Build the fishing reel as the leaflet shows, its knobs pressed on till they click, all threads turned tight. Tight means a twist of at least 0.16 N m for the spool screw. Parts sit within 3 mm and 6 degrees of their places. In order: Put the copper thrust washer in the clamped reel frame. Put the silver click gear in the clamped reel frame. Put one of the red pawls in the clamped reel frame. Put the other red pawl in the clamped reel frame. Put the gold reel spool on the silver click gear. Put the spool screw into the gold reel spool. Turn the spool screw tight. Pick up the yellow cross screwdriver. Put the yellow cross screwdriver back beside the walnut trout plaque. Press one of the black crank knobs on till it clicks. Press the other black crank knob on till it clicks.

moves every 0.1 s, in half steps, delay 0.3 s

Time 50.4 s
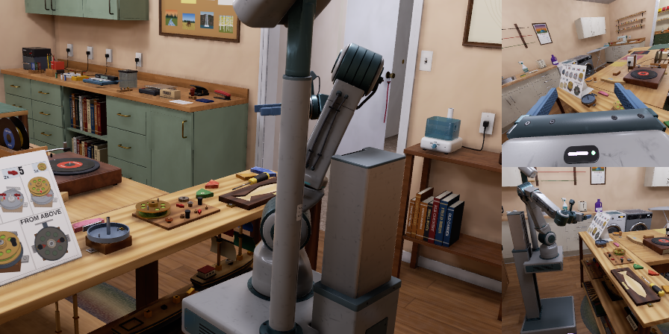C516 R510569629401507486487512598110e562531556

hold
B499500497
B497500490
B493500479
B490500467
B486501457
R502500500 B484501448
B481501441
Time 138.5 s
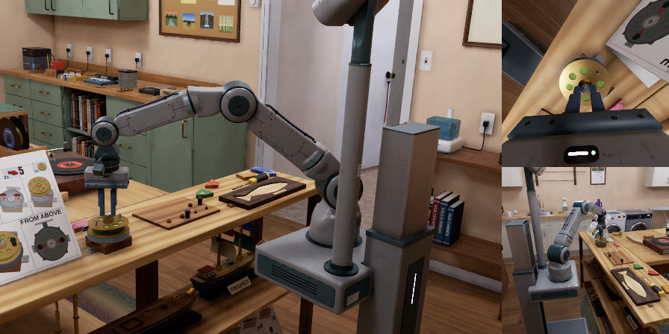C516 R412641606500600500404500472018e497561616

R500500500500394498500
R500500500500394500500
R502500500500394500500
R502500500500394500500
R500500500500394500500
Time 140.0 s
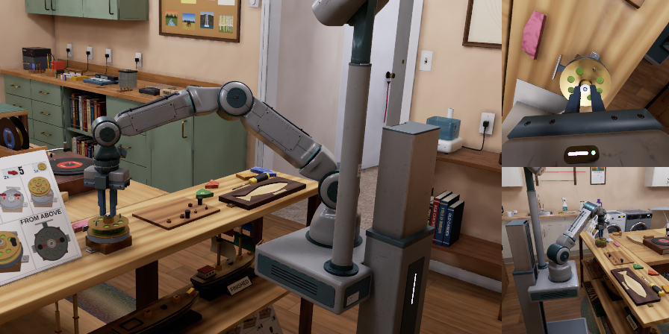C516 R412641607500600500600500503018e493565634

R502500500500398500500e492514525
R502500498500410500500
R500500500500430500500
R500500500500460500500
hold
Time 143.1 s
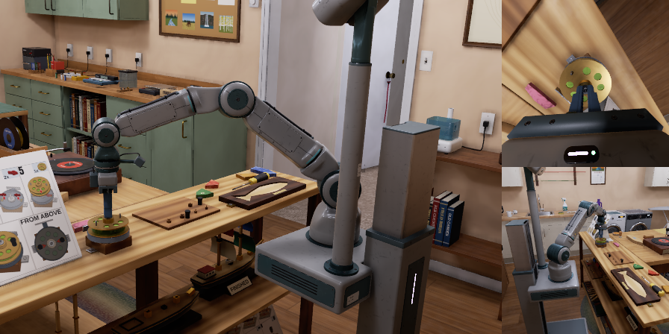C516 R412642607500600500508500400008e495562623

R500498502500606502500
R500498500500606502500
R500498500500606500500
R500498500500606500500
R500498500500604500500
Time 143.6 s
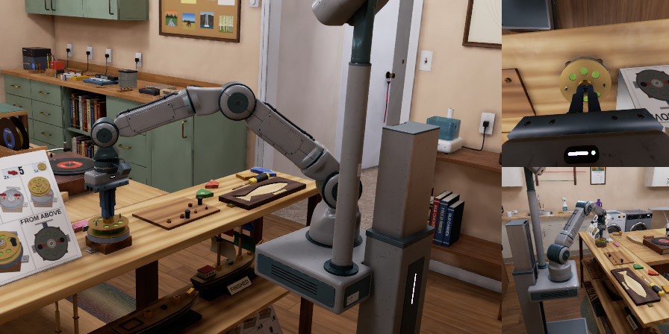C516 R412642607500600500423500437008e496561617

R500498502500604502500
R500498502500606502500
R500498502500604502500
R500498500500588500500
R500498500500568500500
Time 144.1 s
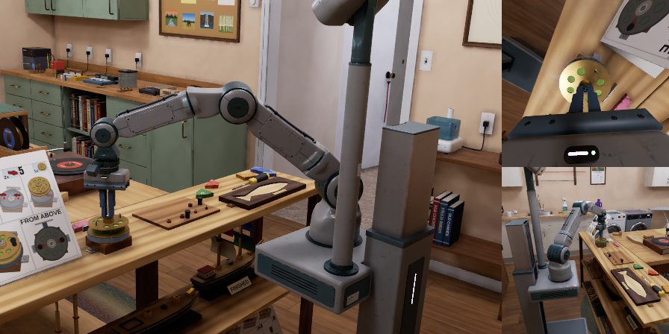C516 R412642607500600500404500527008e497561611

R500498500500540500500
hold
hold
hold
R500498502500500502510
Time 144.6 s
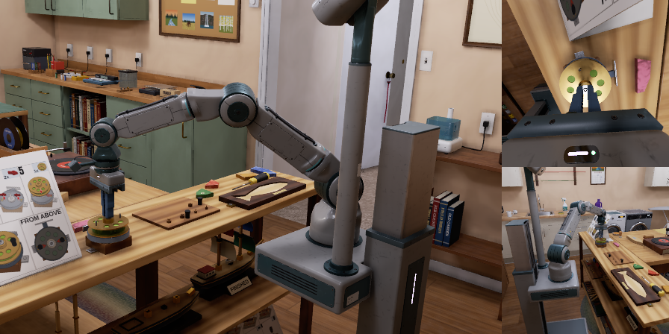C516 R412642607500600500437500578008e497562608

hold
R500498500500500500500
hold
R500500500500476500500
R502500502500434500500
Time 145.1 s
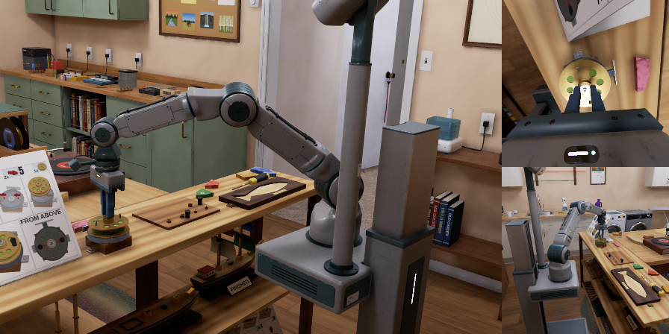C516 R412642607500600500437500578018e497562608

R502498502500402500500
R500498500502392500500
R500498500502390500500
R500498500500390498500
R500498500500392498500
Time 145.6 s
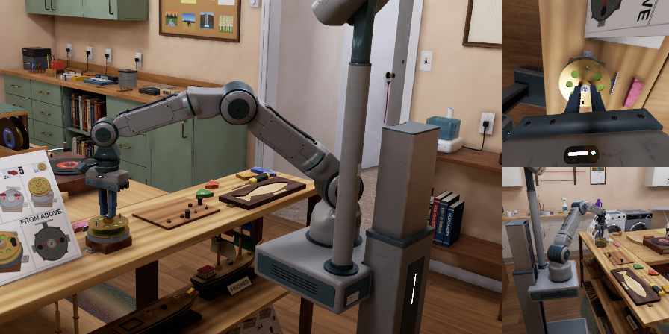C516 R412642607500600500404500528018e497561612

R500498500500392500500
R502498500500390500500
R502500500500390500500
R500502500500392500500
R500500500500392500500
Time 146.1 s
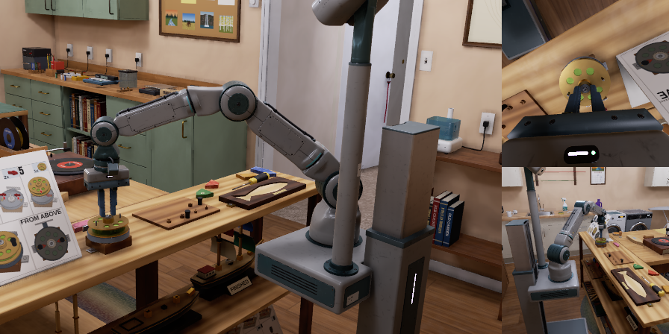C516 R412641607500600500425500434018e496561618

R500500500500392500500
R500500500502390500500
R502500500502390500500
R502498500500390500500
R502500500500392498500
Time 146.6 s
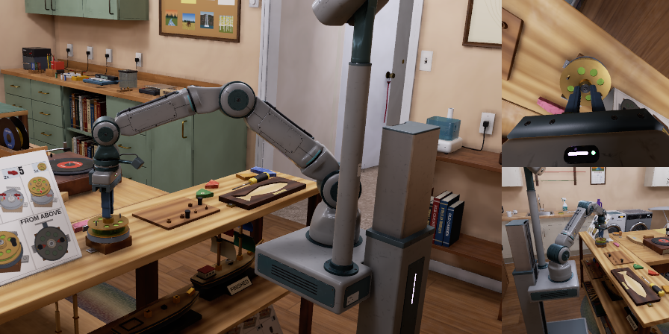C516 R411641607500600500514500401018e495561625

R500500500500392498500
R500500500500392500500
R500500502500390500500
R500500500500390500500
R500500500500392500500
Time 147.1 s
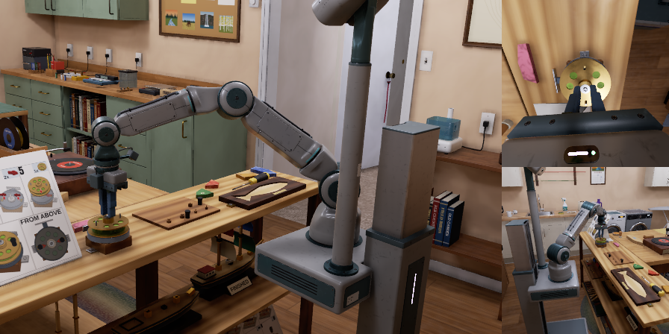C516 R412641607500600500591500458018e494563631

R500500500500392500500
R502500500500390500500e494514530
R500500500500390500500
R500500502500392500500
R500500500500400500500
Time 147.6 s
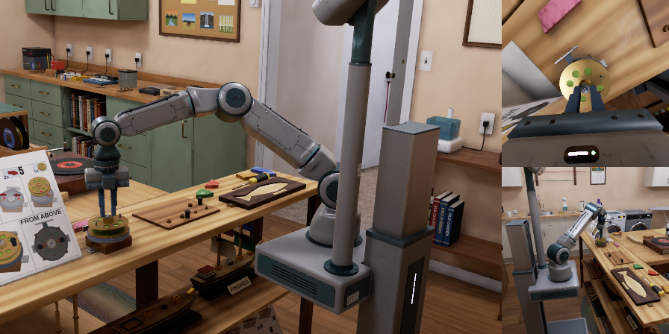C516 R412641607500600500585500553018e492566637

R502500498500416500500
R502500500500444500500
R500500500500474500500
hold
hold
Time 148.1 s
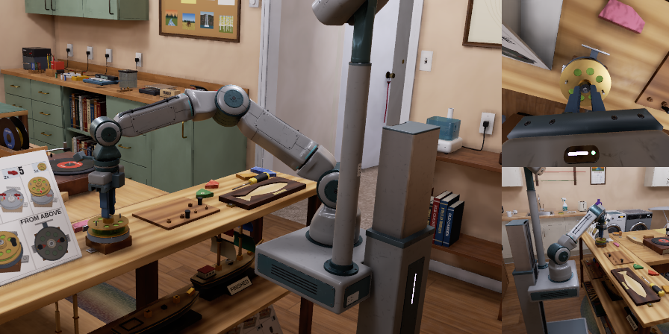C516 R412641607500600500521500598018e491569641

hold
R500502500
R500504500500500500489
R500504500
R500502500
hold
R500502500500508500500
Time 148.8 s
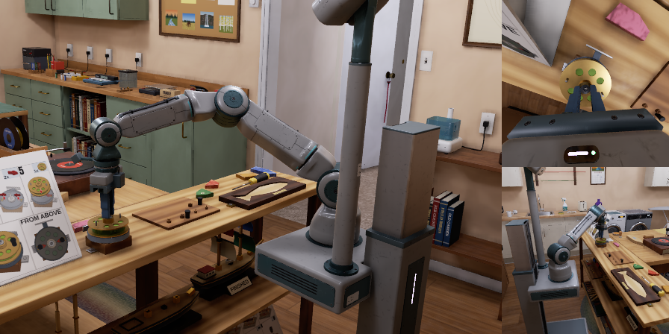C516 R412642607500600500518500598008e491569641

R500502500500544500500
R500502500500582500500
R500502500500602500500
R500502500500606500500
R500502500500606502500
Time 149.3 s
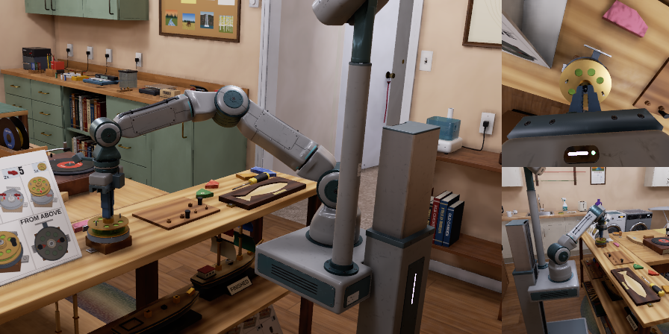C516 R412642607500600500538500593008e491568640

R500502500500606502500
R500500500500606500500
R500500500500606500500
R500500500500606500500
R500500500500606500500
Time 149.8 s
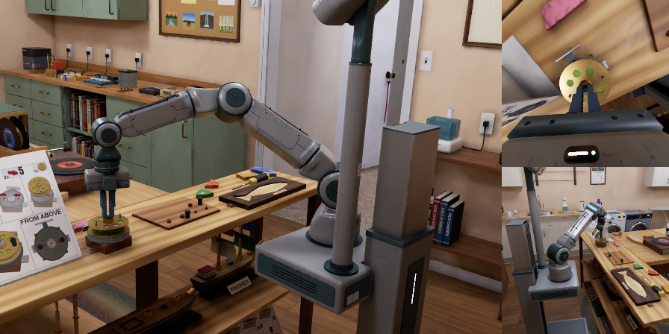C516 R412642607500600500598500522008e493565634

R500500500500606500500
R500500502500604500500
R500500502498604500500
R500500500498606500500
R500500500500606500500
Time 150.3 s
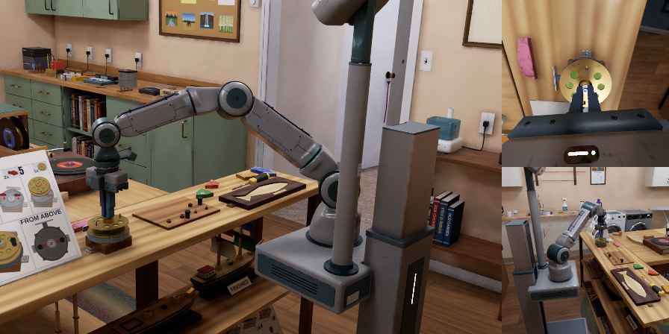C516 R412642607500600500574500432008e494563628

R500500500500606500500
R500500500500606500500
R500500500500606500500
R500500500500606500500
R500500500500606500500
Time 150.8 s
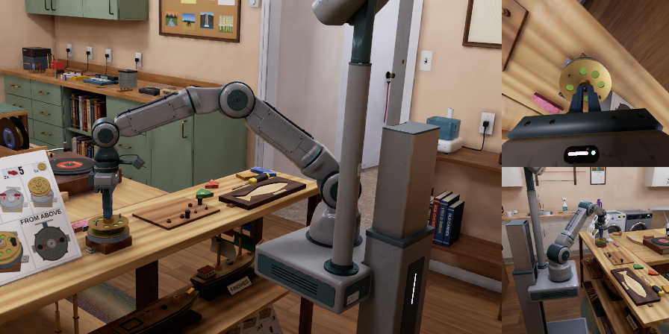C516 R412642607500600500487500401008e495561622

R500500500500604500500
R500500500500604502500
R500498500500606502500
R500498500500606500500
R500498500500606500500
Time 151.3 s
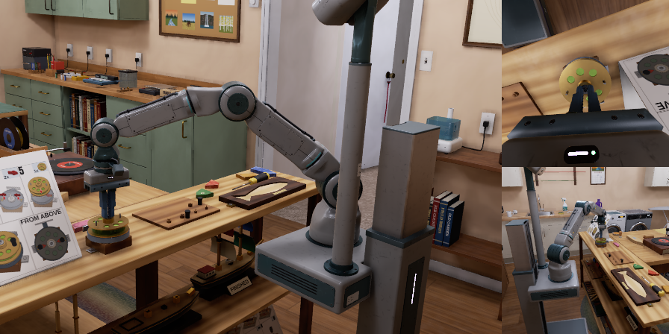C516 R412642607500600500411500454008e496561616

R500498500500602502500
R500498500500588502500
R500498500500570500500
R500498500500540500500
hold
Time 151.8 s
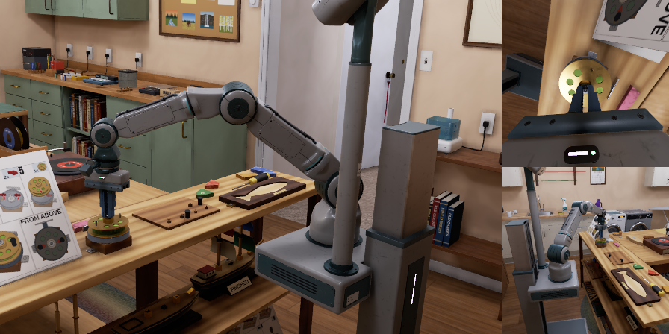C516 R412642607500600500411500545008e497561610

hold
hold
hold
hold
R500496502
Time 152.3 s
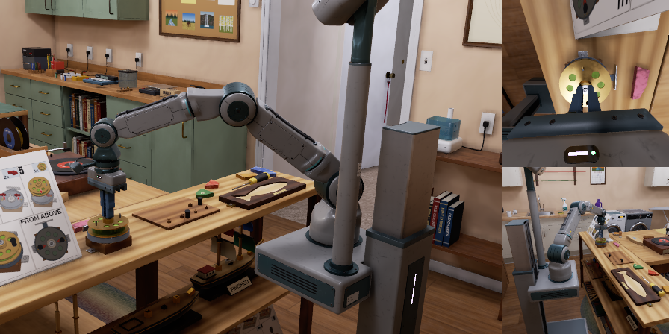C516 R412642607500600500424500565008e497562609

hold
hold
R500496502500500500510
hold
hold
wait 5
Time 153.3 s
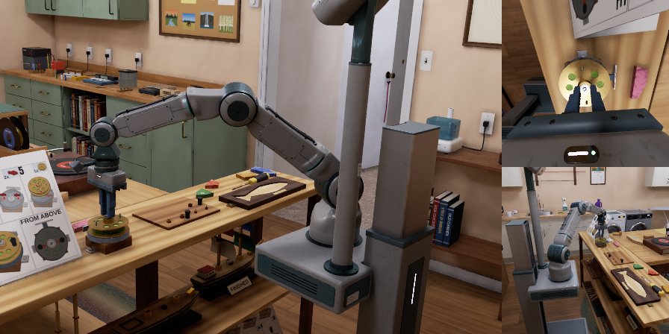C516 R412642607500600500424500565018e497562609

R502502498
hold
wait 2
R505480508498500502500
R512466519
R530472547496500506500
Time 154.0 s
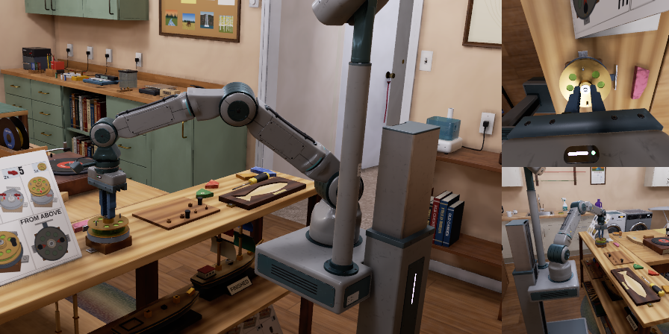C516 R412642607500600500424500565018e497562609

R546492570491500507524
R557502585489502507500
R559504587489502509500
R559506587489500509500
R561504587489500509500
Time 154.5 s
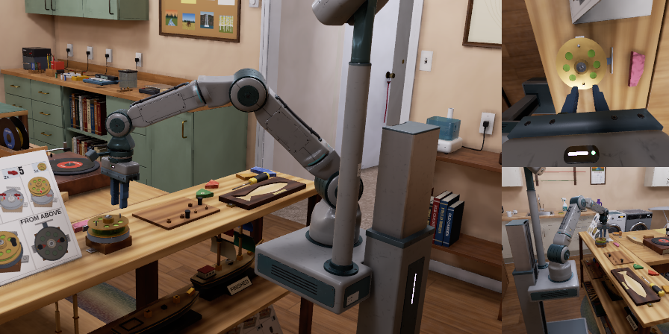C516 R421638620495600494424500565042e506550617

R559504587489500507500
R559504587489500507500
R559504589491500509500
R561504587491500509500
R561504585489500507500
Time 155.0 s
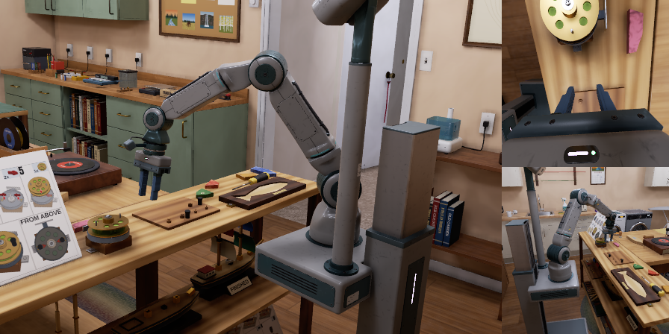C516 R436639642487598485424500566042e518540630

R559506587489500507500
R559506589489500509500
R559504587489500509500
R559504587489500507500
R559506585489500507500
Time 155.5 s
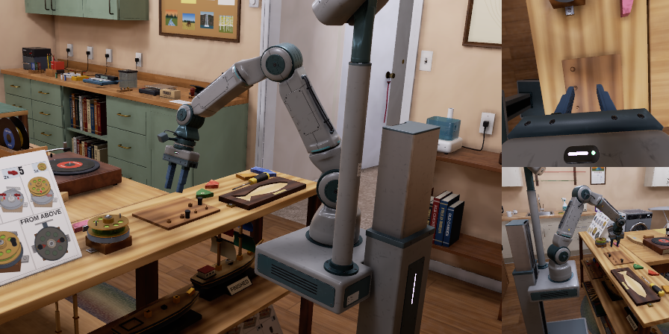C516 R452641665479595476424500566042e528536642

R559506585491500509500
R561504587491500509500
R561504587489500507500
R559506587489502507500
R559508587489500509500
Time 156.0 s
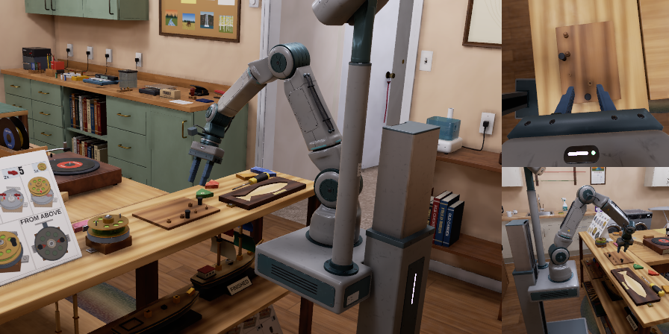C516 R468642688471590467424499566042e533537655

R559506587489500509500
R559506587489500509500
R559506585489500509500
R561504585489500509500
R561506587491500507500
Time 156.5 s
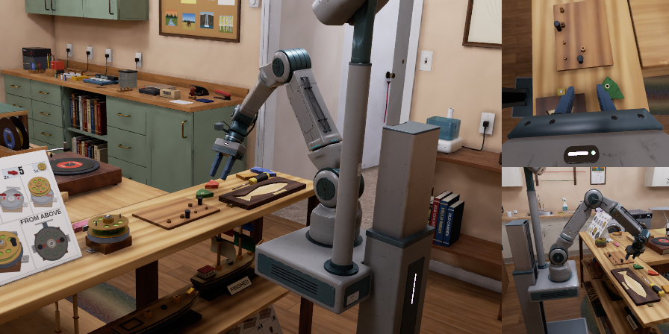C516 R484643711464583459425500566042e536543671

R559506585491500507500
R557506585489500509500
R559506585489502509500
R559506587489502509500
R559504585489500509500
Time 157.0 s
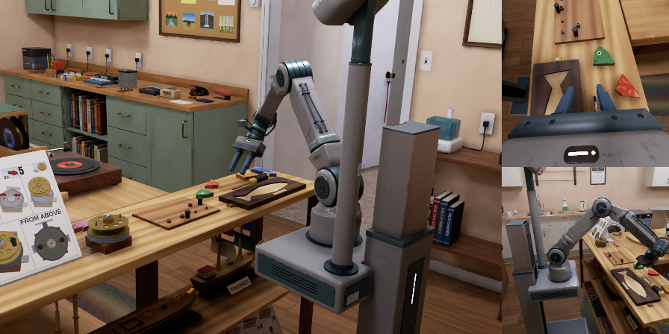C516 R500644733457576451425500566042e541554689

R559506585489500509500
R555510581491500509500
R548514572491500507500
R532524547494500505500
R514532521
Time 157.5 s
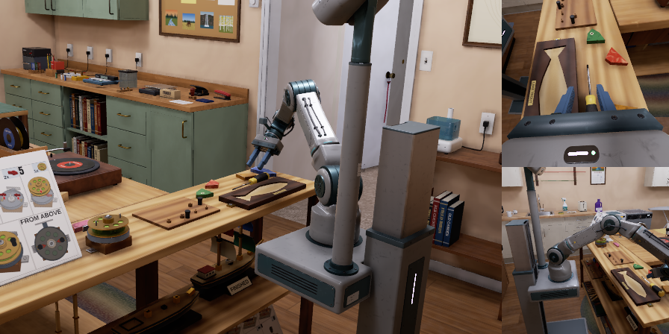C516 R515646756451567444425500566042e551574707

R501522506
hold
R500500500
hold
R500502500
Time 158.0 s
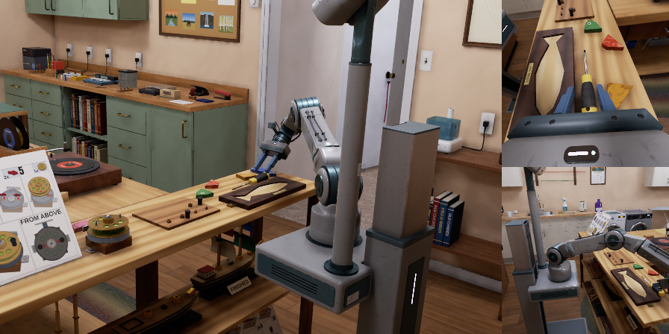C516 R520651763449564442425500566042e554585714

R496514504
R492524505
R494528505
R498528502
R500526500
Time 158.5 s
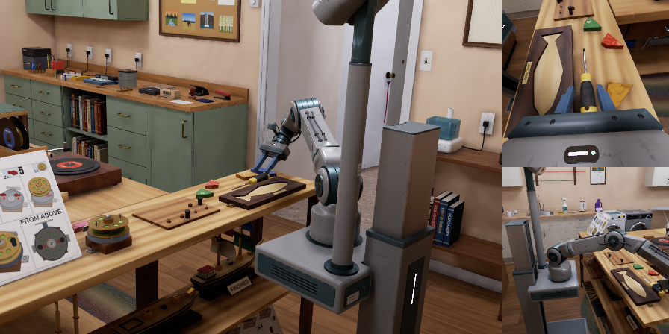C516 R519654763449564443425500566042e554587714

R500524500
R500516500
hold
hold
R500498500500500500486
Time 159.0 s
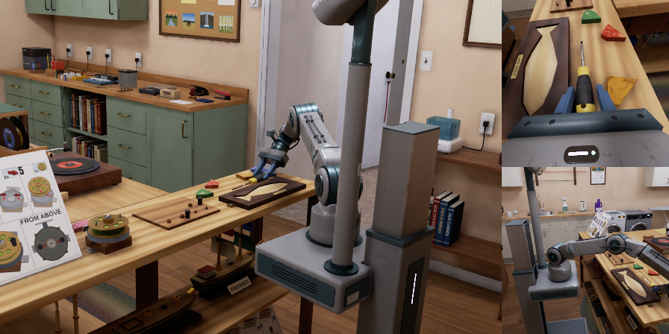C516 R519660764449564442425500566042e554590716

hold
hold
hold
R500500498500500500494
hold
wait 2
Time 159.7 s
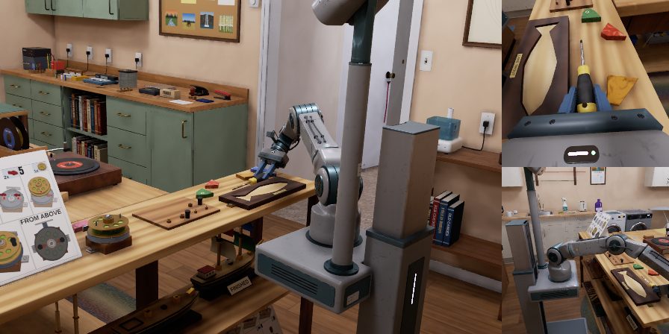C516 R519660764449564443425500566033e554590716

R498476498
R495452494502498498500
R480442470506490495500
R464448447511480491500
R450456428515474489500
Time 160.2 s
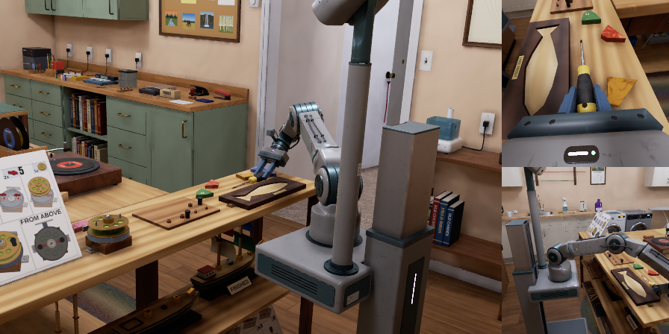C516 R518655763450565443425500566033e554587714

R446464421519472490500
R445468417519472490500e442422425
R445468417519472490500e448428421
R445468417519470490500
R445468419521470492500
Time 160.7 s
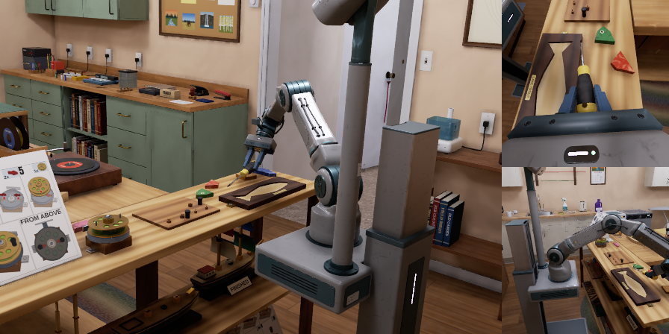C516 R506644745469577444412499548033e541565699

R445468419521472494500
R445468419521472494500
R445468419520472496500
R443470419520472496500
R445470417522472498500
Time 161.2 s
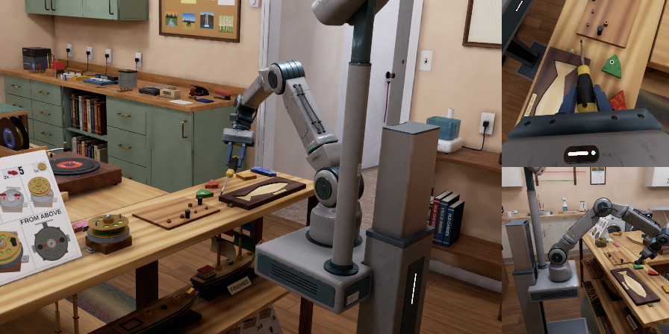C516 R491636723489588454403499523033e532549677

R445468417522472500500
R445468417522472500500
R443468417520472502500
R443470417520472504500
R443468417522472504500
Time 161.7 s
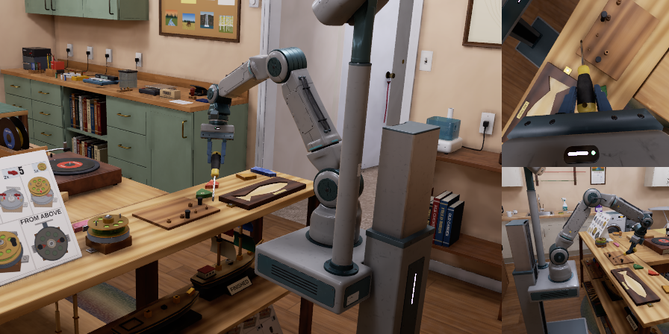C516 R476629702500596472400499497033e531539658

R443468417522472504500
R443468415522472506500
R443470417521472508500
R443470415521470510500
R443468415519470510500
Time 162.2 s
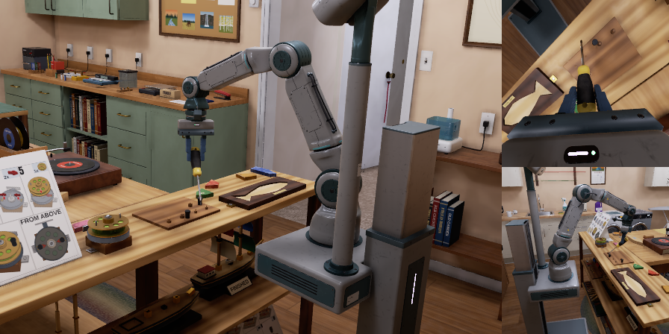C516 R461621680502600493404499471033e533534644

R443468413519472510500
R443468415519472512500
R441468413519470514500
R441468413519470516500
R441468413519470516500
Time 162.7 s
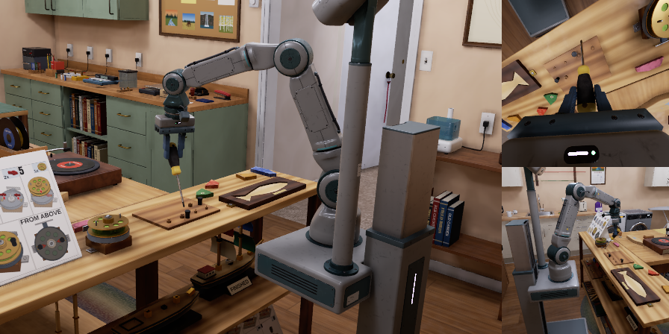C516 R446613658492599511415499447033e534532634

R441468413517470517500
R441468413515470517500
R441468413514470519500
R441468411514470519500
R441468411512470519500
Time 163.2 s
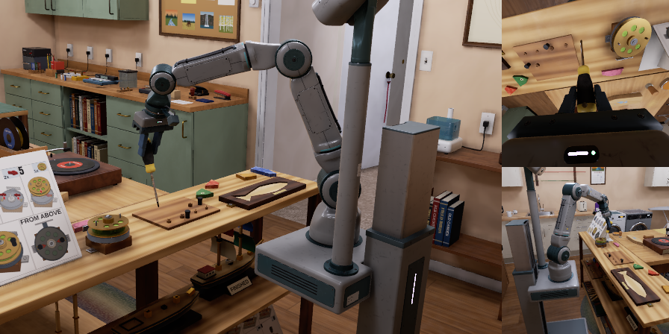C516 R430604635473594522433499426033e532533626

R443470415512470521500
R448476423510474519500
R459486436507478517500
R473506462503486510500
R487520483501494506500
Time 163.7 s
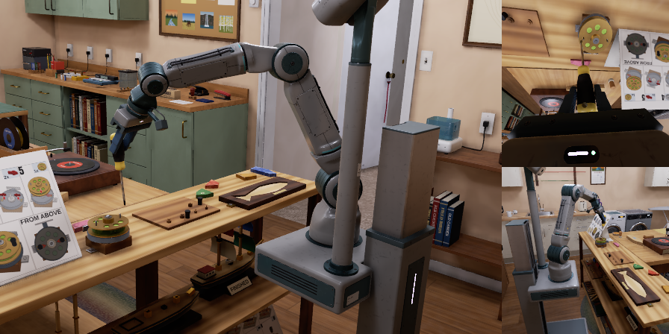C516 R415597612452584523455499411033e528535619

R496518496
hold
R502500502
hold
R502502500
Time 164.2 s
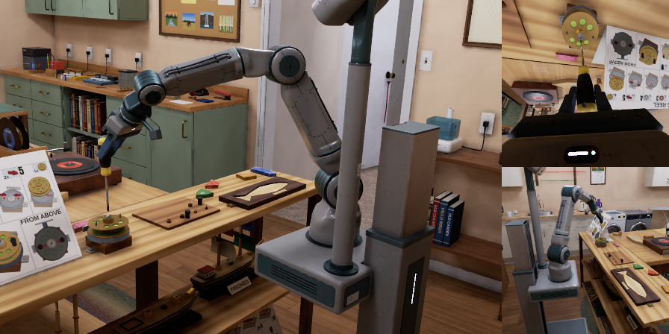C516 R411599607446581521461498408033e526536617

R500508500
R500514500
R500514500
R500512500
R500510500
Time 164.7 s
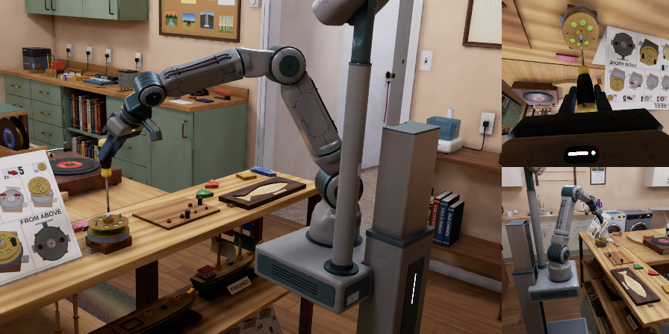C516 R411601607446581521461498408033e526536617

R500508500502498500500
R502506500
hold
hold
hold
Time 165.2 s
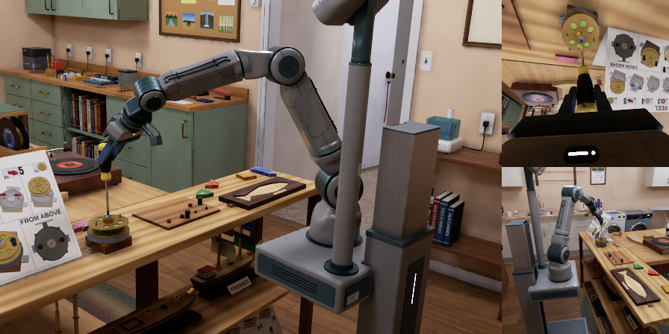C516 R411603607445581521462499408033e526536617

R500506500500512498500
R500506502500522498500
R500506500500526498500
R500504502498524500500
R500504500498516500500
hold
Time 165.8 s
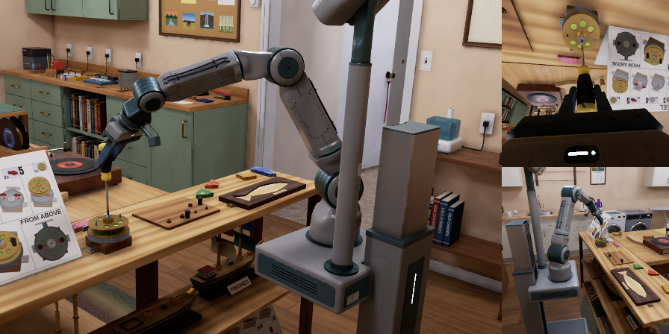C516 R411603607448581527453499412033e524538614

hold
hold
R500504500500510500500
R500504500500520500500
R500504500500524500500
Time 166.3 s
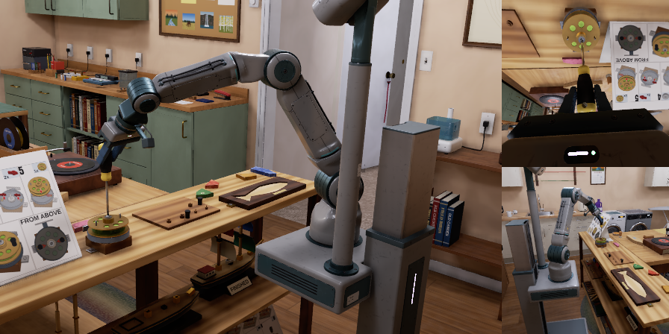C516 R411603607451581531445499417033e522539613

R500504500498524500500
R500504502498524500500
R500504500498524500500
R500504500500526500500
R500504500500524500500
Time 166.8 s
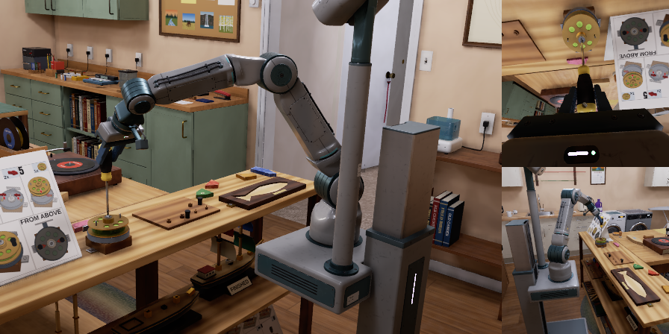C516 R411603607457581539431499427033e519542609

R500504500498516500500
hold
hold
hold
R502486500
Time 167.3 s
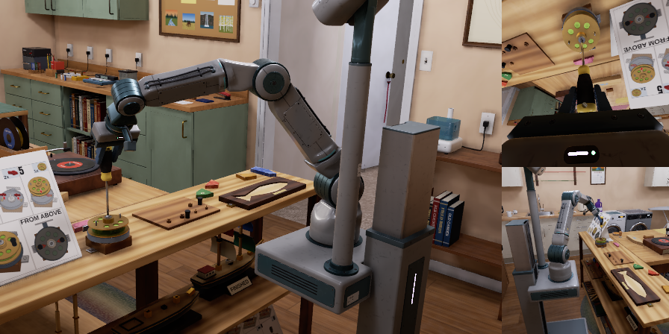C516 R411603607464581546420499440033e515545606

R504472504
R516468521494508498500
R532470545490514497500
R550480570489518493500
R565494590487522489500
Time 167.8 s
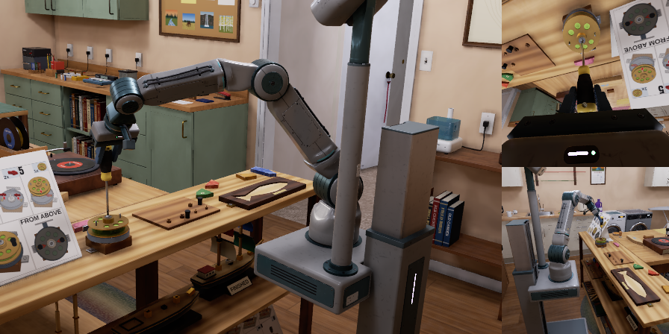C516 R411603608467584544419499441033e516544608

R572506600487524487494
R573512608485526487500
R578516619485528485494
R587518632487530483500
R586526620481526486494
